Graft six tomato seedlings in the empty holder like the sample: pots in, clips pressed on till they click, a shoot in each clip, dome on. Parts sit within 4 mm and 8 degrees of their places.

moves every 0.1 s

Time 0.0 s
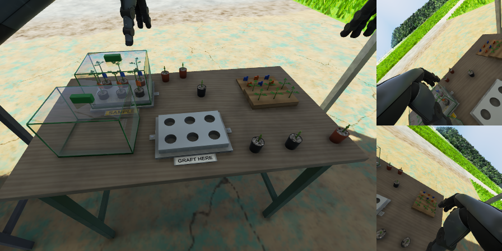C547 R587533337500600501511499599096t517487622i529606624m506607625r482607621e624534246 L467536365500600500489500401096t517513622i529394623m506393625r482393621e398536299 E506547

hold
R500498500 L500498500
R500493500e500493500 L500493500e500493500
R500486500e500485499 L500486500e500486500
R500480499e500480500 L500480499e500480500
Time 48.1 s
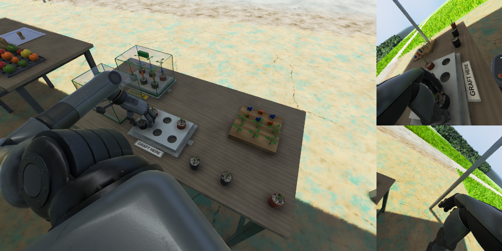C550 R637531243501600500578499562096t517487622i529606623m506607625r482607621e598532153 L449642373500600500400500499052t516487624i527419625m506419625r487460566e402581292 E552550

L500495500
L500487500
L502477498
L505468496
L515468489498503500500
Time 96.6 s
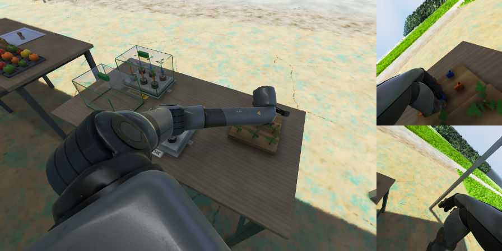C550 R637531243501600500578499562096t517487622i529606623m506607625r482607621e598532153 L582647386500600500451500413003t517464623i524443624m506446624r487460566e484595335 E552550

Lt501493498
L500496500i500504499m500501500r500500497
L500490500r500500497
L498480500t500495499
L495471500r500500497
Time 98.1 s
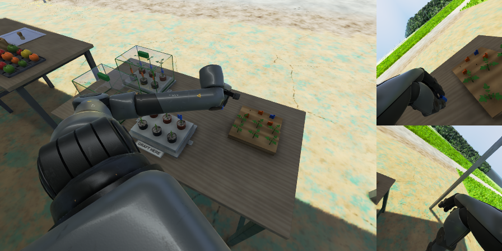C550 R637531243501600501578499562096t517487622i529606623m506607625r482607621e598532153 L532625385503600501451503413002t516463623i524442625m506446624r487459558e435584334 E552550

L444496498
L445496497500500500500
L445496497
L444496498501500500500
L444497498
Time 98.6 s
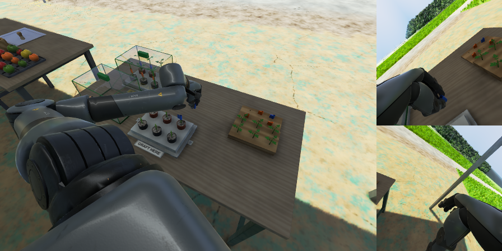C550 R637532243501600500578499562096t517487622i529606623m506607625r482607621e598532153 L502623383504600503451504413002t516463623i524442625m506446624r487459558e411575317 E552550

L444497498500500500500t502495499i500505499r500499500
L446498498e475490460
L450501498500499500500
L460504498e489505467
L473507499500500500500e496511476
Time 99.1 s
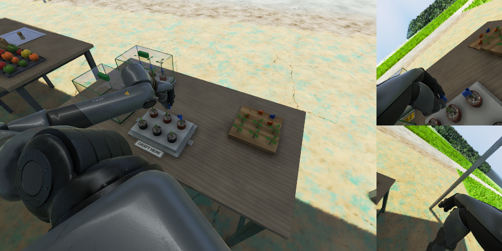C550 R637531243501600501578499562096t517487622i529606623m506607625r482607621e598533153 L477623383505600503451505413003t517463624i524443625m506446624r487458558e400572296 E552550

L486508500
hold
L499501500
hold
hold
L500501499500500499500
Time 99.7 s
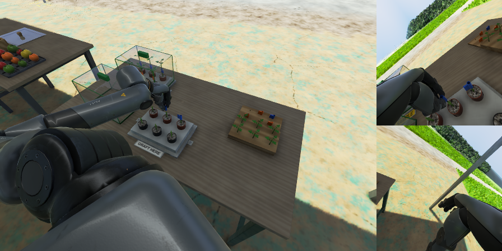C550 R637532243501600500578499562096t517487622i529606623m506607625r482607621e598532153 L474625382504600503451505413003t517463624i524443625m506446624r487458558e399574293 E552550

L500502498499500498500
L499503498499500497500m500500501e501506495
L499502499499500498500e502510494
L500503501e503511497
L501505503e504511499
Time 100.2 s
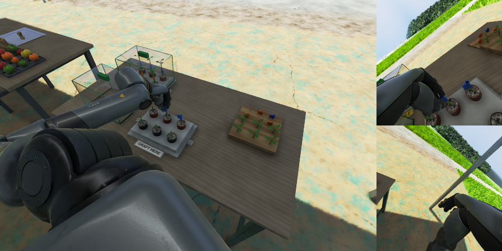C550 R637531243501600501578499562096t517487622i529606623m506607625r482607621e598532153 L474626382508600501451505413003t517463624i524442625m506446625r487458558e400577291 E552550

L500506503
L500505503
L500505501
L500504499
L500502498
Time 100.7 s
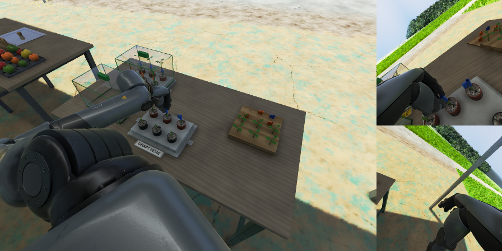C550 R637531243501600500578499562096t517487622i529606623m506607625r482607621e598532153 L474629383507600501451505413003t517463624i524442625m506446625r487458558e401580291 E552550

L500501499500500499500
hold
hold
Lt500493497i500506497m500502498
L500501500t501487495i499509496m500505497
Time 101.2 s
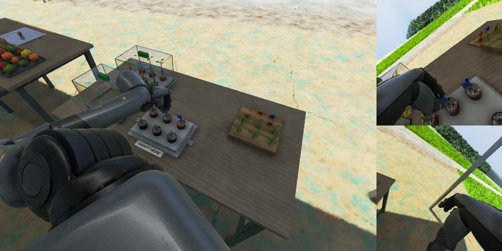C550 R637531243501600500578499562096t517487622i529606623m506607625r482607621e598532153 L474629383508600501451505413002t517463623i524443625m506446625r487458558e401580291 E552550

L500503499t502482493i499511495m500506496
L500504500r500499499
L500505500t502488496i499509497m500502499
L500506500
L499508500t503486495i499510497m500503499r500500499
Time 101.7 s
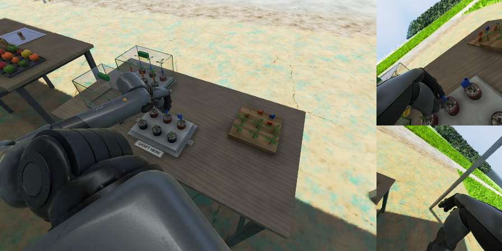C550 R637531243501600501578499562096t517487622i529606623m506607625r482607621e598533153 L474630383509600502451506413000t516462623i524443624m506447623r486457557e401581291 E552550

L499510500t503484494i499511496m500504499
Lt503483493i499512495m500505498
hold
L499504500t504484494
L500499500
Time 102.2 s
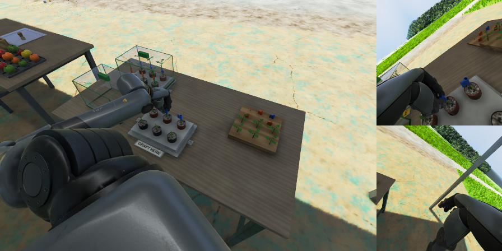C550 R637532243501600501578499562096t517487622i529606623m506607625r482607621e598533153 L474630383509600502451506413000t516461622i524443624m506447624r486457557e401581291 E552550

L500495500
L500493500
L500493500
hold
hold
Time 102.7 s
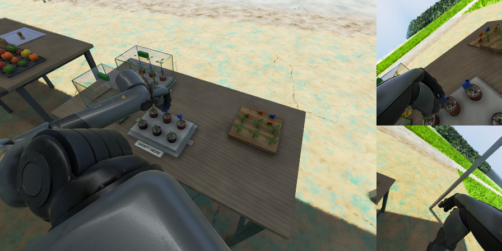C550 R637531243501600500578499562096t517487622i529606623m506607625r482607621e598532153 L474628383508600501451505413000t517462623i524443624m506447624r486457557e401580291 E552550

hold
L499502501
L499504501
L499505500
L500504500
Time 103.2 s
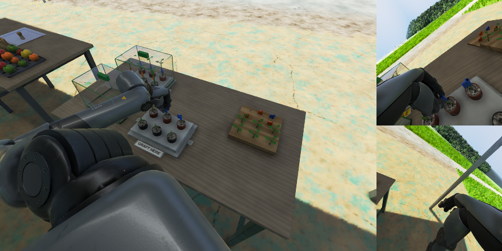C550 R637531243501600500578499562096t517487622i529606623m506607625r482607621e598532153 L474629383508600501451505413000t517462623i524443624m506447624r486457557e401580291 E552550

L500503500
L500502500
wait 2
Lt502491497i499506498m500502499
Lt499500500i500501500m500501500
Lt500501500i500499500m500499500
Lt500502500i500498500m500498500
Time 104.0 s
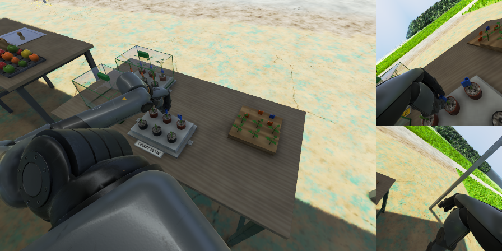C550 R637531243501600501578499562096t517487622i529606623m506607625r482607621e598532153 L474630383508600501451505413003t516463623i524442625m506447624r486457557e401581291 E552550

Lt500502500i500498500m500497500
Lt500502500i500497500m500497500
Lt500506500i500495500m500492500r500501504
Lm500492501r500501505
Lr500501505
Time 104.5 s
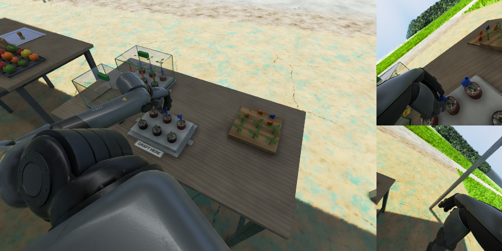C550 R637531243501600500578499562096t517487622i529606623m506607625r482607621e598532153 L474630383508600501451505413012t516467623i525438625m506441624r487458558e401581291 E552550

Lt501502501r500501505
L500495500r500501505
L500486500m500499500r500501504
L509482501
L525483501500500501500
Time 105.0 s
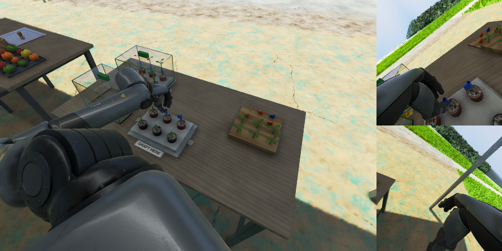C550 R637531243501600500578499562096t517487622i529606623m506607625r482607621e598532153 L475626383508600501451505413018t517471624i525436625m506436625r487460566e401579292 E552550

L540489502r500500501
L550497504
L555502504500499501500
L556504504e526507542
L555504503500500501500e530506541
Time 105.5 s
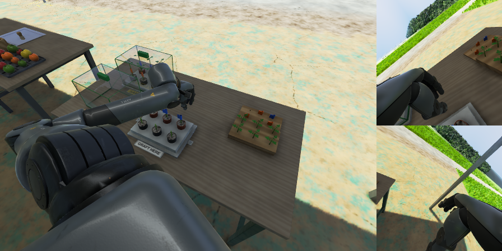C550 R637531243501600500578499562096t517487622i529606623m506607625r482607621e598532153 L501624384506600501452504412018t517471624i525436625m506436625r487460567e412583311 E552550

L554504503
L555504503500500501500
L556504503
L556504503500500500500
L555504502500500500500
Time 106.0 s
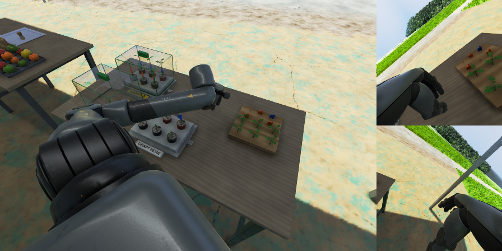C550 R637531243501600500578499562096t517487622i529606623m506607625r482607621e598532153 L531626386504600501452503412018t517471624i525436625m506436625r487460567e433589329 E552550

L555504502500500500500
L555503503500500500500
L556504503500500501500
L556504503
L555504503
